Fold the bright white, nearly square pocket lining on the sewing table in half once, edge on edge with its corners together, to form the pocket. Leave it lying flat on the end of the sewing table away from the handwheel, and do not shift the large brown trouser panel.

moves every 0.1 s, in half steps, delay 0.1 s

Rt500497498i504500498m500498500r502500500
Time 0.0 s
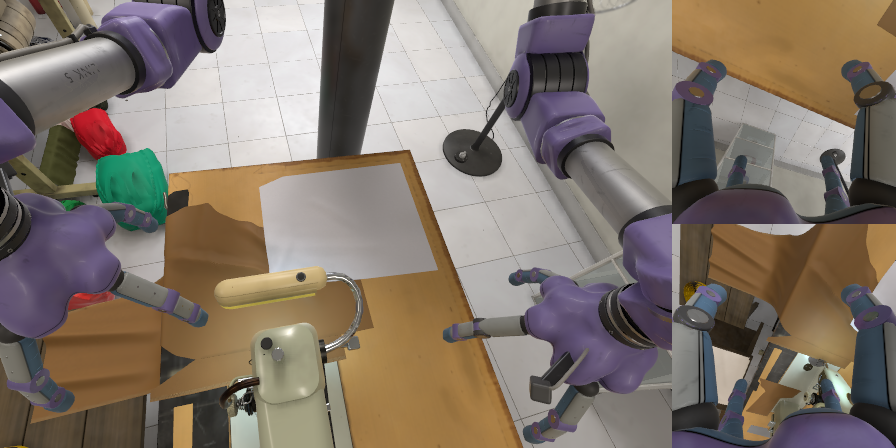C561 R435611283500600500599500484195t500390679i609500679m500609679r391500679 L577630275500600500401500516195t500610679i610500679m500390679r390500679

Rt500480489i513500494m500492502r508500502
Rt500479488i514500493m500483505r517500505
Rt500485490i514500492m500483504r517500504
Rt500494496i512500493m500483504r517500504
Ri512500492m500484503r517500503
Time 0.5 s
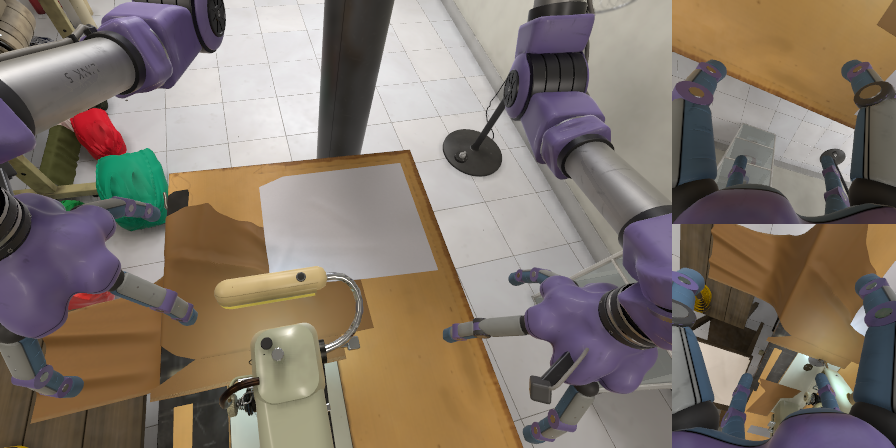C561 R435611283500600500599500484195t500369666i625500671m500592683r408500683 L577630275500600500401500516195t500610679i610500679m500390679r390500679

Ri511500492m500486502r517500502
Ri509500493m500486502r517500501
Rm500487501r517500500
Rm500488501r517500499
Rm500488501r517500499
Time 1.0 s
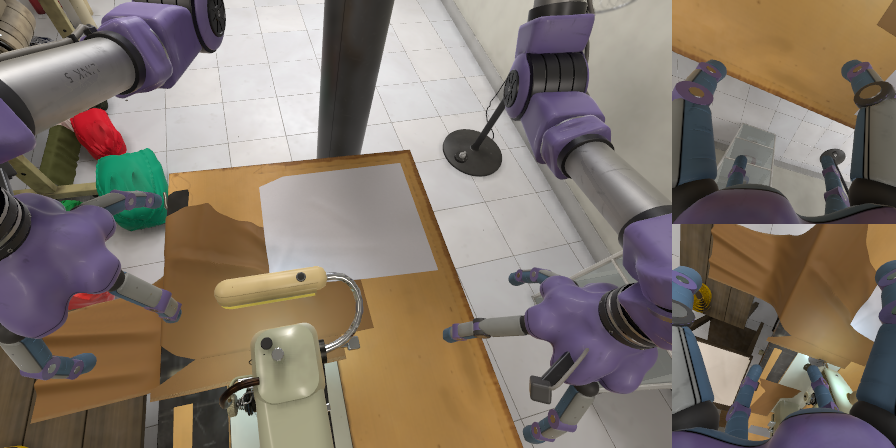C561 R435611283500600500599500484183t500368666i639500661m500570687r434500686 L577630275500600500401500516195t500610679i610500679m500390679r390500679

Rm500489501r517500498
Rm500488501r517500497
Rt500499500m500488500r516500496
Rt500499499m500487499r516500495 Lt500512494i512500494m500502500r502500500
Rt500498499m500487498r516500494 Lt500515492i514500493m500517505r517500505
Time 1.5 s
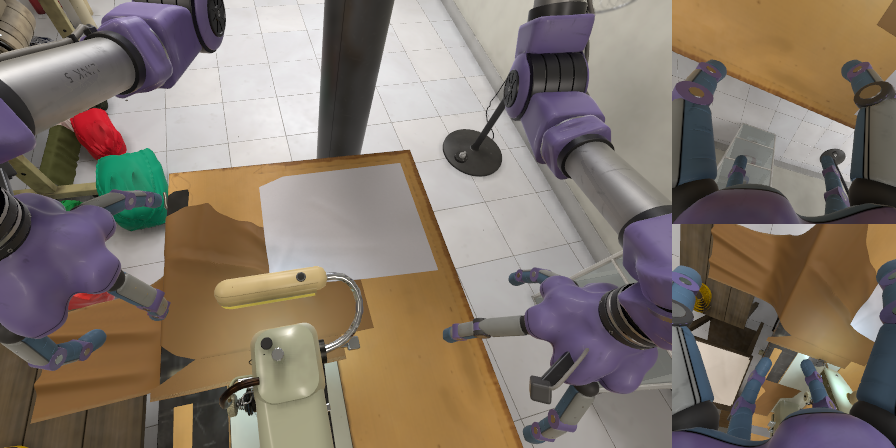C561 R435611283500600500599500484166t500367666i640500661m500553688r460500682 L577630275500600500401500516195t500610679i610500679m500390679r390500679

Rt500498499m500487499r515500494 Li515500493m500517505r517500505
Rt500498499m500488498r515500493 Li513500492m500517504r517500504
Rt500498499m500488498r514500492 Li511500493m500517503r517500503
Rt500498499m500488497r514500492 Li510500493m500516502r517500502
Rt500498499m500489497r513500491 Li510500493m500514502r517500502
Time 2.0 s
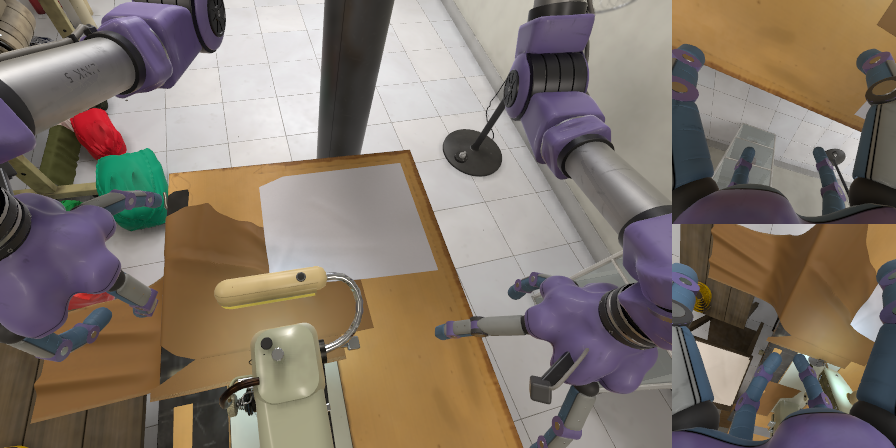C561 R435611283500600500599500484150t500364664i640500661m500533685r484500671 L577630275500600500401500516190t500625671i632500667m500415685r415500685

Rt500498499m500489497r513500491 Lm500513502r517500501
Rt500498499m500489497r512500490 Lm500512502r517500500
Rm500490497r512500489 Li501500498m500512501r517500499
Rm500491497r511500489 Lm500513501r517500498
Rt500499500r510500489 Lm500513500r517500497
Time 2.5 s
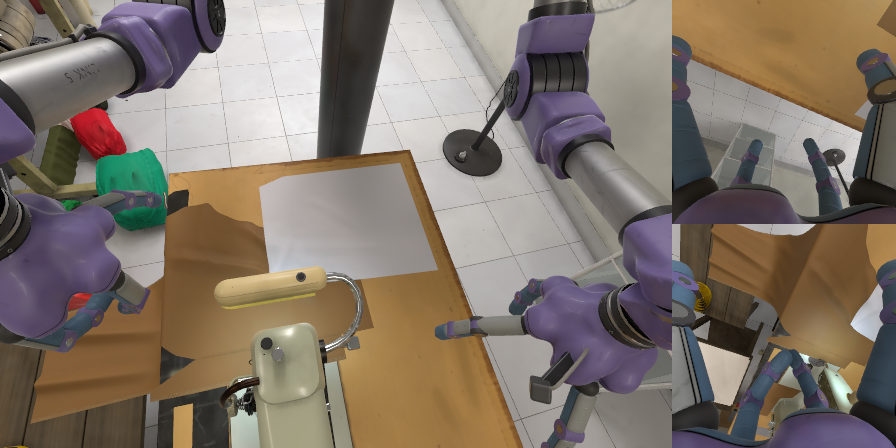C561 R435611283500600500599500484136t500361662i640500661m500517680r503500655 L577630275500600500401500516170t500625671i639500661m500435687r442500685

Rr510500489 Lt500501500m500513500r517500497
Rr509500488 Lm500513499r516500496
R495502505496496501500r509500488 L501500502500502500500t500502499i502500499m500512499r516500495
R487504512493490504500r508500488 L500502508498506501500t500502499m500512499r516500494
R477510523489482507500r507500487 L500504515496510499500t500502499m500512499r515500494
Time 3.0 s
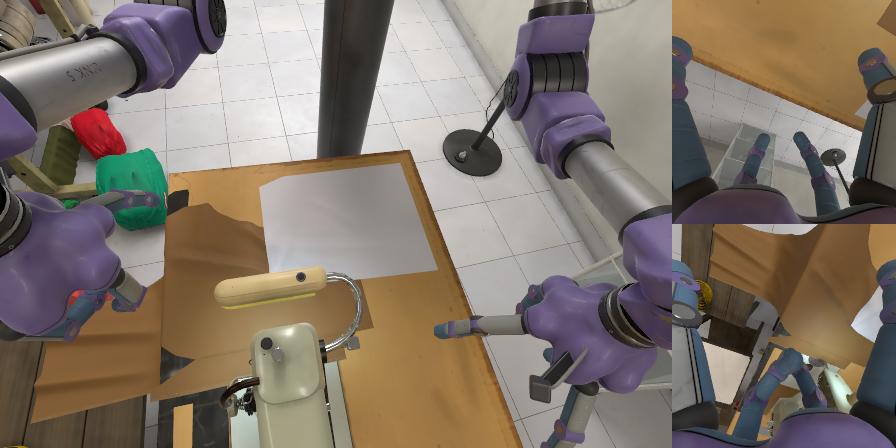C561 R434611284500600498599500486133t500360662i640500661m500513679r518500638 L577630275500600500401500517152t500626670i640500661m500454687r468500679

R471514531484474510500r507500487 L499508519494514500500t500502499m500512498r515500493
R470516535483470513500r505500488 L500508523494516500500t500502499m500513497r514500492
R472516534483468515500r503500490 L501508527494516500500t500502499m500513497r514500492
R475516531484468517500r501500493 L501506527494516502500t500502499m500512497r513500491
R478516533484470519500r500500494 L501508527494516502500t500502500m500511497r513500491
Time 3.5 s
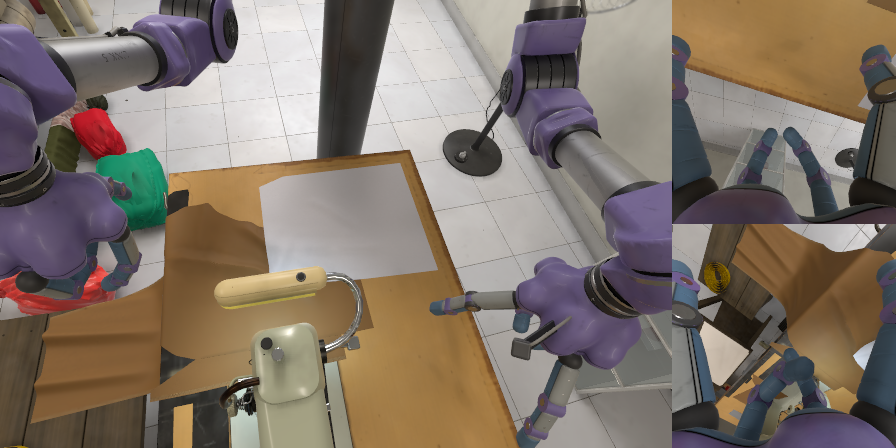C561 R427615291491598483599511510133t500360662i640500661m500513679r526500619 L577632280500600494404502530137t500630669i640500660m500474684r490500668

R480514532487470520500r500500495 L503508526494516500500t500502500m500512496r512500490
R479516530487470520500 L503508526494516500500r512500490
R481514528487472522500 L503506526494516500500r511500489
R482514527487472522500 L503506528494516500500r510500489
R486512526487472522500 L503506528496516499500r510500488
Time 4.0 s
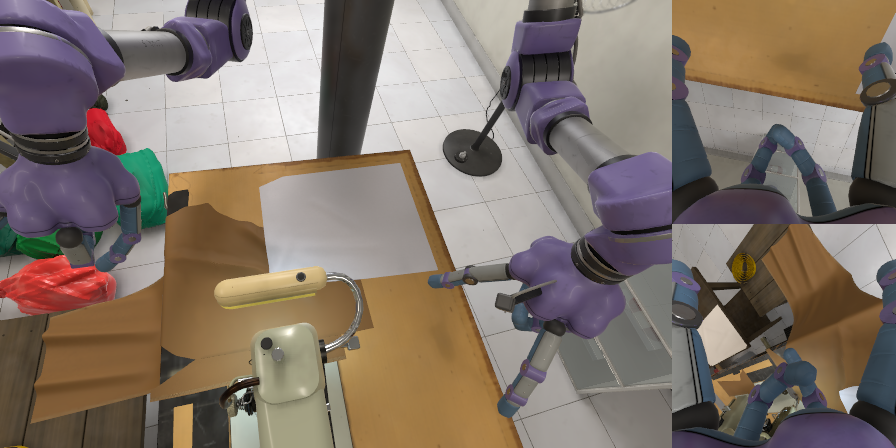C561 R421618299480592467589531534133t500360662i640500661m500512679r526500614 L577633287498599488410504543126t500632668i640500660m500487679r509500652

R484512527488472524500 L502506531495516497500r509500488
R486512524488472526500 L504504530495516497500r508500488
R488510524488474526500 L503504528494516500500r508500487
R490510523488474526500 L501504529494518500500r507500487
R490508523488474526500 L502506531496518499500r506500488
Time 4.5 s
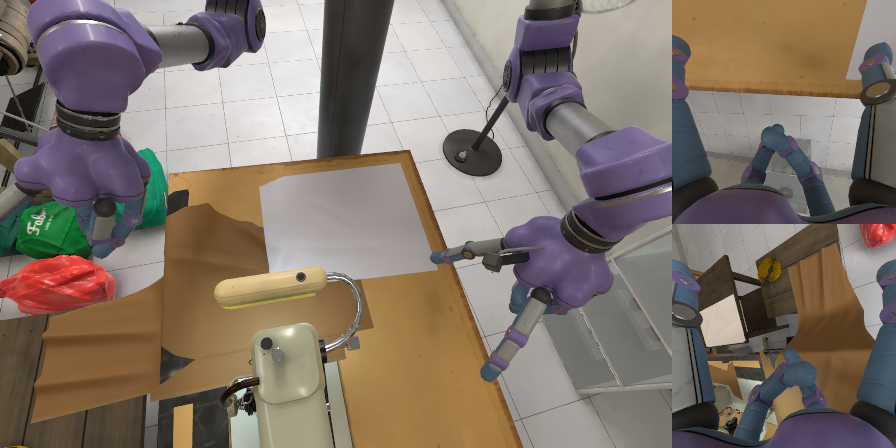C561 R417621305471582451568553550133t500360662i640500661m500512679r526500614 L578634295498598482418508556126t500632668i640500660m500487679r522500633

R490508523488474526500 L501506529495516497500r504500490
R492506523487476528500 L501504529495516497500r502500492
R494506524487476528500 L499504529495516497500r500500494
R498506523489476528500 L499504529496516499500r499500495
R498506523489478528500 L499504529496516499500r499500495
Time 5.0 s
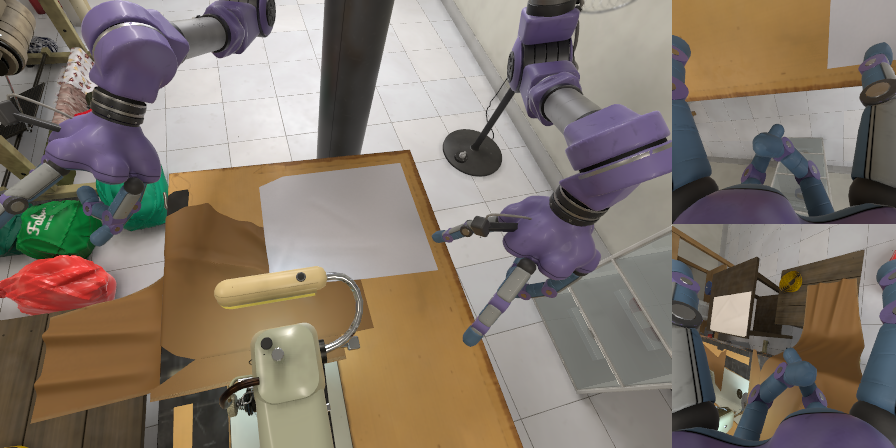C561 R415622310466568436539573556133t500360662i640500661m500512679r526500614 L578635302497598478427513568126t500632668i640500660m500487679r527500619

R498504523489478530500 L499504529496518499500r499500496
R498504525489478530500 L499504529495518497500
R501506527489478530500 L499502527495516497500
R505506528489478530500 L497502528495516497500r500500499
R505506528490478532500 L495504528496516499500
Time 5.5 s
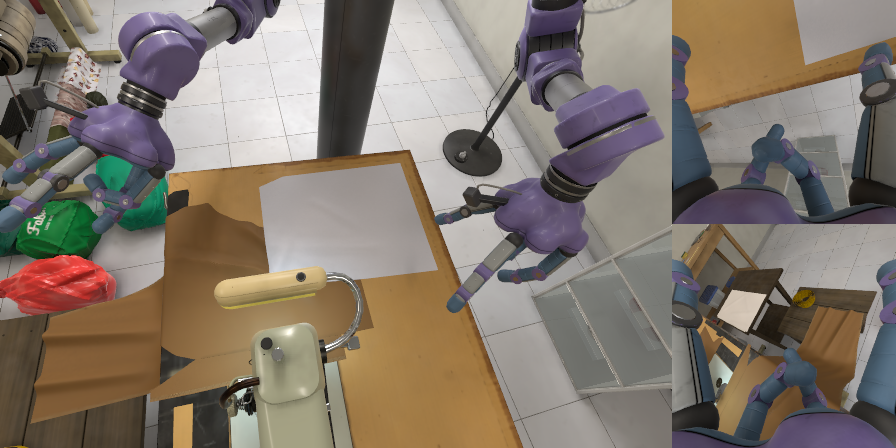C561 R415622316464552423507584554133t500360662i640500661m500512679r526500614 L578636310495596474439518577126t500632668i640500660m500487679r526500614

R508506529490478532500 L495504528496516499500
R510506530489478530500 L497502528496518499500
R510508530489478530500 L496502526495518497500
R513508532492478531500 L495502526495516497500
R515508533492478531500 L493504527496516499500
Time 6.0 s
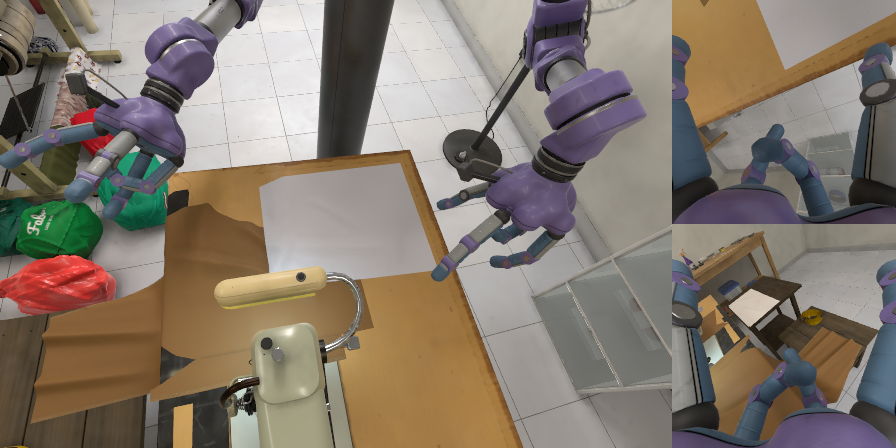C561 R417623324468536412472585545133t500360662i640500661m500512679r526500614 L577637317493595471452523585126t500632668i640500660m500487679r526500613

R517508533492478531500 L493504527496516499500
R517510533492478531500 L492502525496518499500
R519508532494478531500 L492500525494518500500
R521508532494476531500 L495502526496516499500
R521510532494476531500 L490504525496516499500
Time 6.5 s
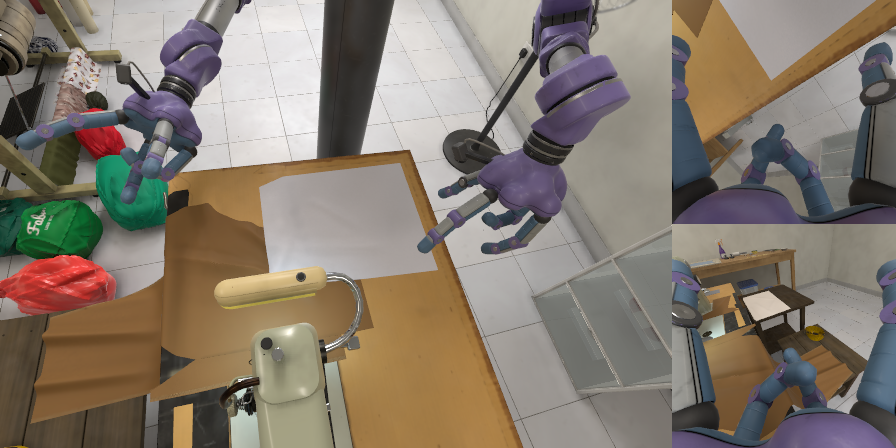C561 R423625332478522405441575531133t500360662i640500661m500512679r526500614 L575637324489594467466528590126t500632668i640500660m500487679r526500613

R523512531494476531500 L490504523495518497500
R525508531494476531500 L492502523493518498500
R524508529494476531500 L490502523494516500500
R526508528493476529500 L490502523496516499500
R528510528493474529500 L490504523496516499500
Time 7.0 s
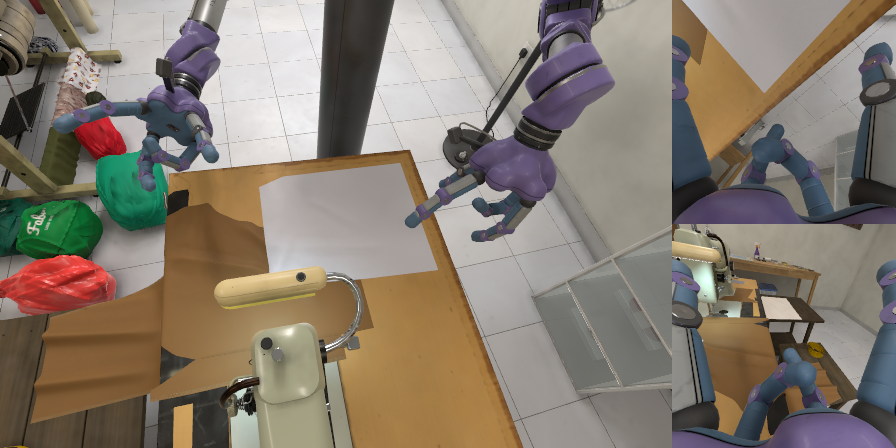C561 R429627340494512401418555512133t500360662i640500661m500512679r526500614 L572638330485592464481533593126t500632668i640500660m500487679r526500613

R528508528493474529500 L490504523496518499500
R526508526493474529500 L488504524494518500500
R525508524493474529500 L489504522494516500500
R527506524493474529500 L487502522494516502500
R529506523493474527500 L487502522496518501500
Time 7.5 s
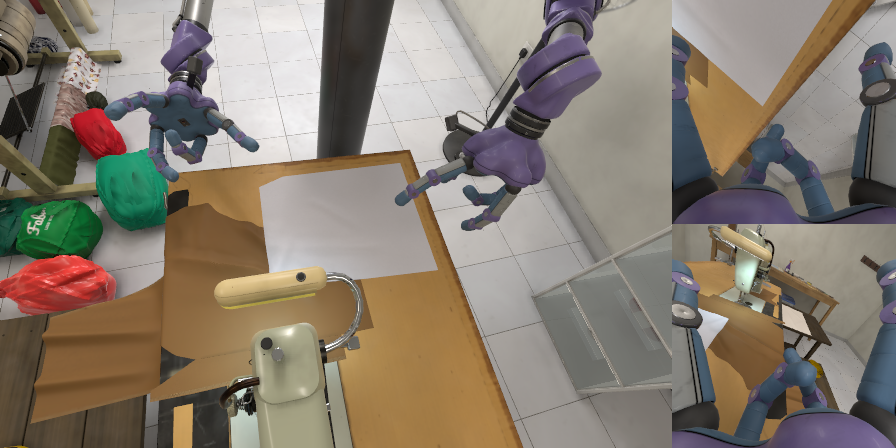C561 R437629347515508401406531488133t500360662i640500661m500512679r526500614 L569639336481591462495537593126t500632668i640500660m500487679r526500613

R528506521493474527500 L487504522496518499500
R526506520493474529500 L487504520494516500500
R526506520493472529500 L487504522494516502500
R526506520493472527500 L487504522494516502500
R525506518491474527500 L485506523494516500500
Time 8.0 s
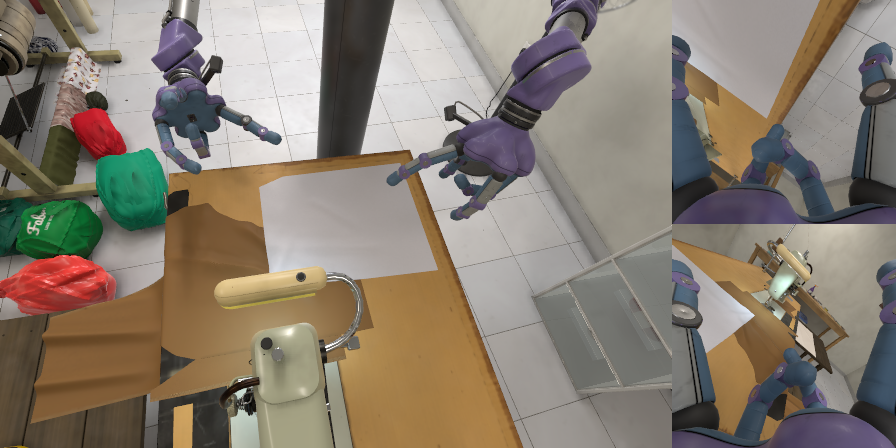C561 R446630353536508407407505465133t500360662i640500661m500512679r526500614 L565640341475589461510542590126t500632668i640500660m500487679r526500613

R525504516491474527500 L485506523494518500500
R525504516491474527500 L487504522494518502500
R524506514491474527500 L487504522494516502500
R525506516491474527500 L485504523494516502500
R523506515491474527500 L485506523494516502500
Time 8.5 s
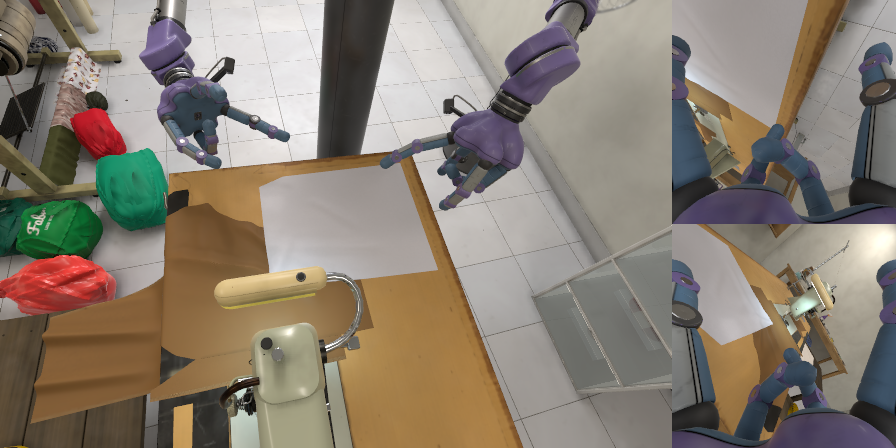C561 R453632358554512417419479445133t500360662i640500661m500512679r526500614 L561641347469586460523547585126t500632668i640500660m500487679r526500613

R523506515489474528500 L487506522494516502500
R522506513489476528500 L487506522494516500500
R522508513489476528500 L485506523494518500500
R522508511489476528500 L483506523492518502500
R522508511487476528500 L486506524492516502500
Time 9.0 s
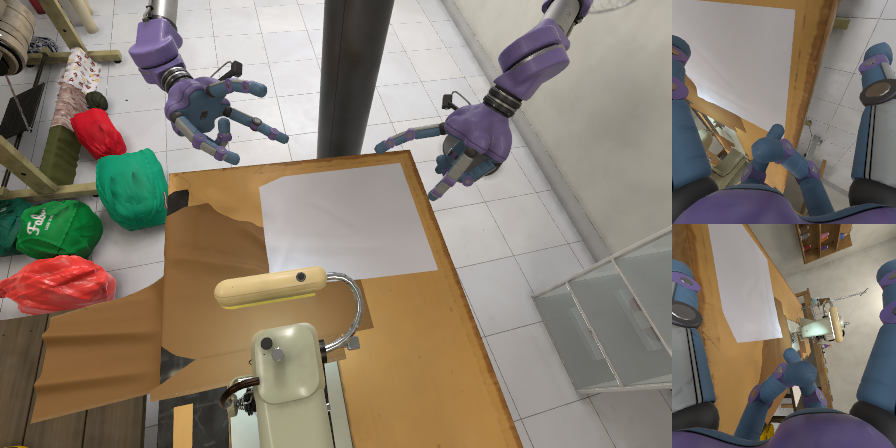C561 R459634362567519429442454433133t500360662i640500661m500512679r526500614 L557642353462584461535552578126t500632668i640500660m500487679r526500613

R520508511487476528500 L486506524492516502500
R520508511487476528500 L484506525494516502500
R521508509487478528500 L484506525495516503500
R521510509487478528500 L484504527493516504500
R519510507485478529500 L486506526492516502500
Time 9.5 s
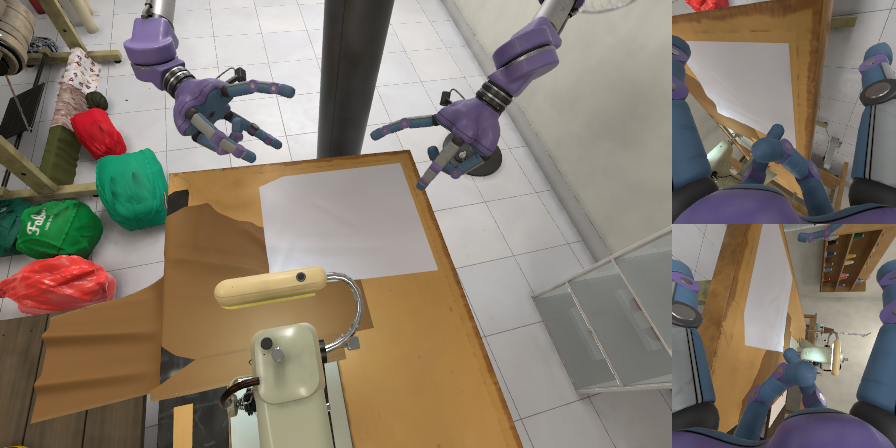C561 R465637365574530440471434431133t500360662i640500661m500512679r526500614 L553644360455581461545558568126t500632668i640500660m500487679r526500613

R518510506485478529500 L484506527492516502500
R520510505485478529500 L484506527492516502500
R520512505485480529500 L484506527491516504500
R520512505485480529500 L484506527491516504500
R520512505485480531500 L485504529491514504500
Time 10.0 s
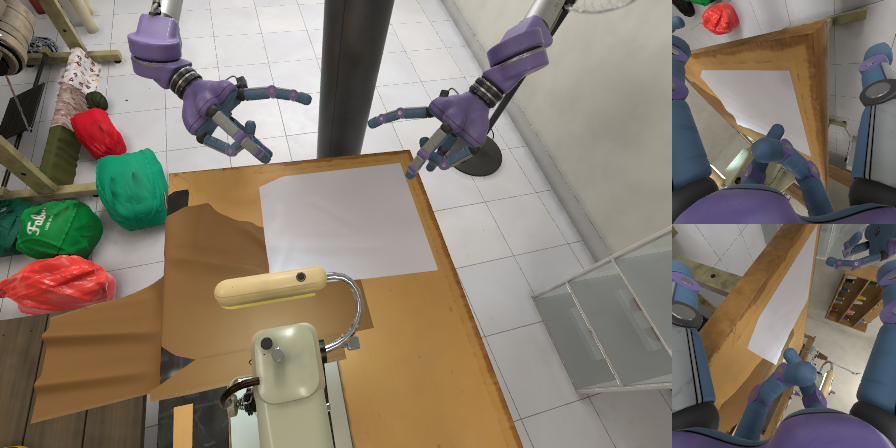C561 R471640367575543450507420440133t500360662i640500661m500512679r526500614 L549645368447576462553565555126t500632668i640500660m500487679r526500613

R521512503483482531500 L483504531491514504500
R521510503483482531500 L483504531490514503500
R521510503485482531500 L483504529490514503500
R521510503487482530500 L483502529489514505500
R522512506487482530500 L483502531489512507500
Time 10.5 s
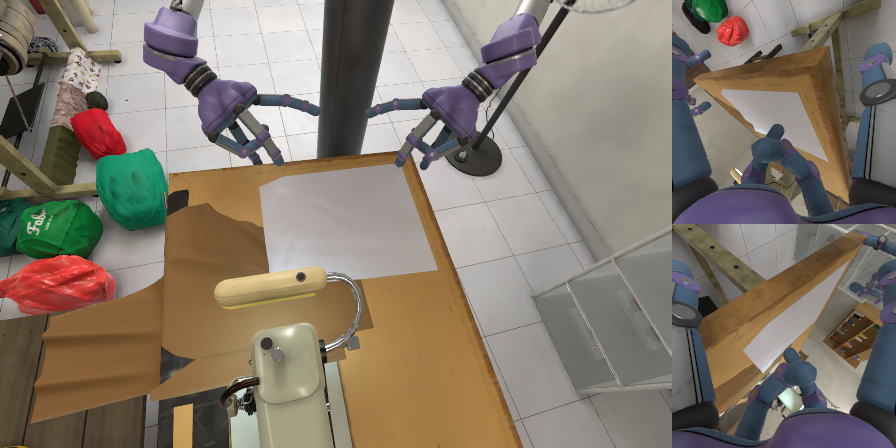C561 R476644368569556455536419454133t500360662i640500661m500512679r526500614 L544646375441571462557570543126t500632668i640500660m500487679r526500613

R518510506490486525500 L486500526491510504500
R512508505494490518500 L488498518492508502500
R507504502496496509500 L494498508
R504500501499498504500
hold
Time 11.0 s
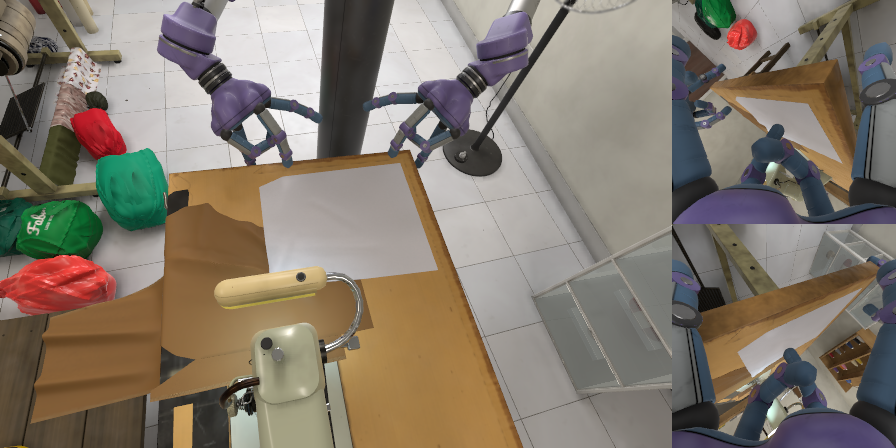C561 R479646369563564457553423464133t500360662i640500661m500512679r526500614 L542645380437567462558574534126t500632668i640500660m500487679r526500613

hold
hold
R505514488501504502500 L503514487
R512528476502508501500 L506530476
R515538477503510503500 L508542477501500502500
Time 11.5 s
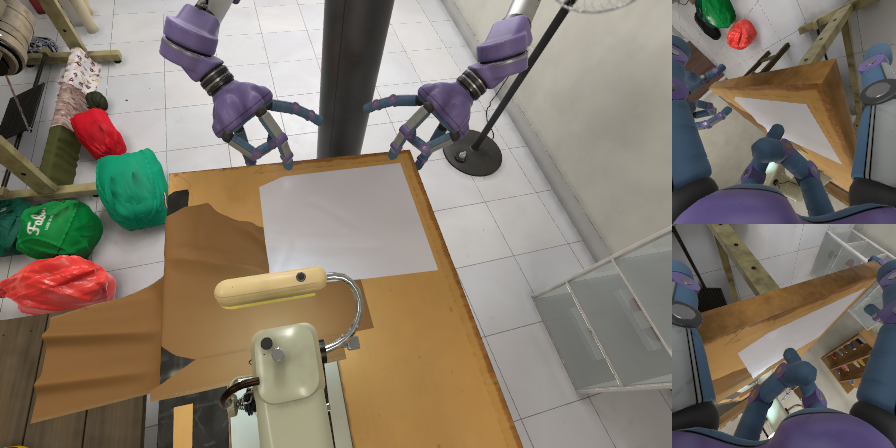C561 R480648367562565456553424463133t500360662i640500661m500512679r526500614 L542647378437567462558574534126t500632668i640500660m500487679r526500613

R509542487503510503500 L505542486
R505532495 L502532493
R501520498 L501520498
R498512501501500502500 L500512500
R499508502 L501508502
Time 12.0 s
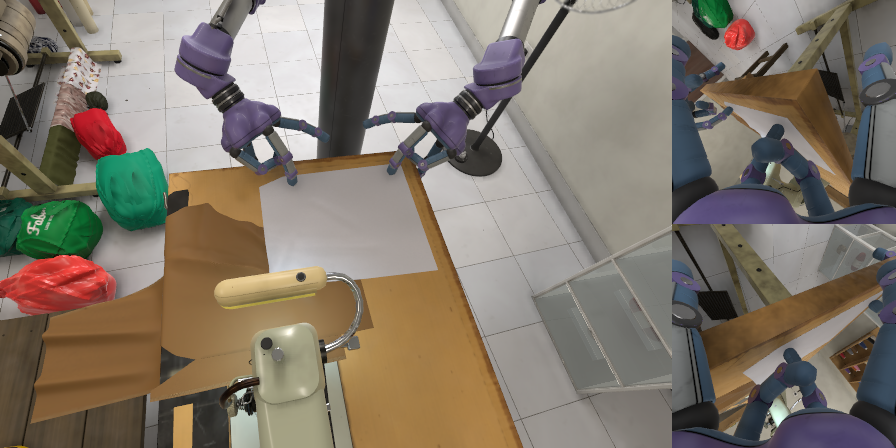C561 R481656365559567454552425459133t500360662i640500661m500512679r526500614 L543655375436567462557575534126t500632668i640500660m500487679r526500613

R498504507 L498504509
R498504515m500498500 L498504517
R495502528m500496499 L495502528
R492502539m501493498 L493502537
R491502546m502491496 L491502544
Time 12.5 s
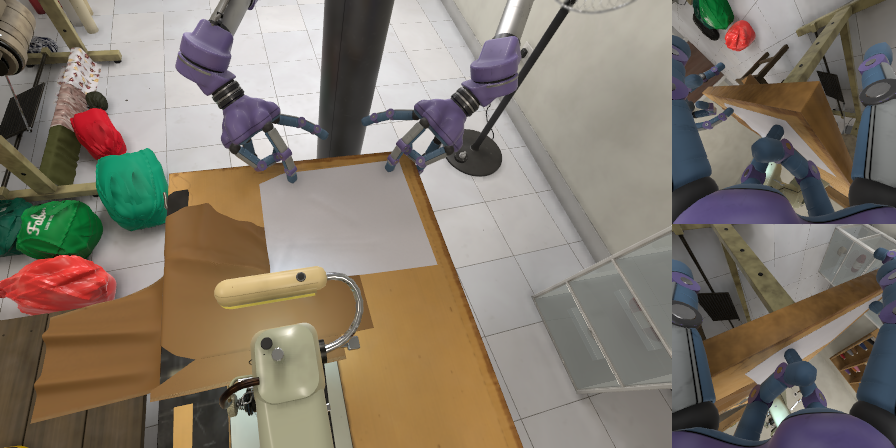C561 R481656369558567454553426459136t500360662i640500661m499515681r526500614 L542656379436567462557575534127t500632668i640500660m499485680r526500613

R493504545m503489494 L491502544
R492504541m503490494 L492502541
R492504539m503492495 L494502539
R494506533m503493495 L494502531
R496506526m502495496 L496500524
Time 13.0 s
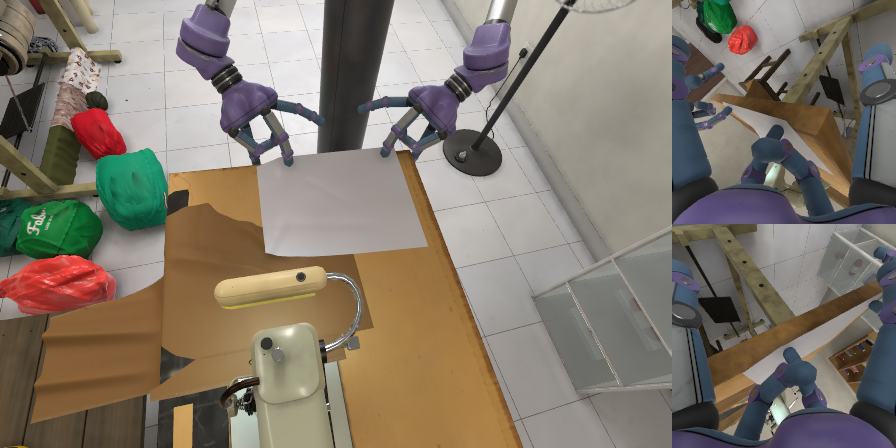C561 R478656379558567454552425459132t500360662i640500661m501511678r526500614 L540656389436567461557575534127t500632668i640500660m499485680r526500613

R496504518m501496497 L498500517
R497502513m499498500 L499498511
R500502508m499500501 L497498505
Rm498501502
hold
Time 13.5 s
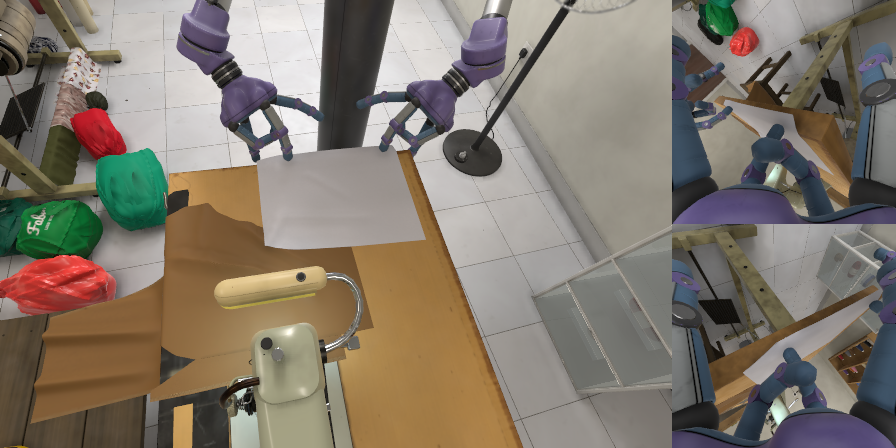C561 R478656382558567454553426459132t500360662i640500661m500512679r526500614 L539656393436567462557575534126t500632668i640500660m500487679r526500613

Rm499501501
Rm500501500
Rm501500499
Rt500514510m501502499
Rt500519512
Rt500528516m501499500
Rt500529513m500498500
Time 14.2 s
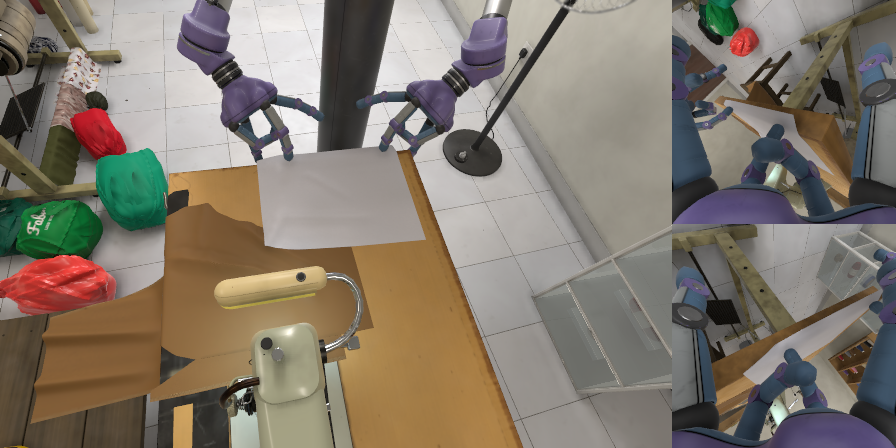C561 R478656382558567454553426459122t500372671i640500661m500514679r526500614 L539656393436567462557574534126t500632668i640500660m500487679r526500613

Rt500531511
Rt500533508m500497500
Rt500533504m499497499
Rt500533501m499496499
Rt500532498m499496498
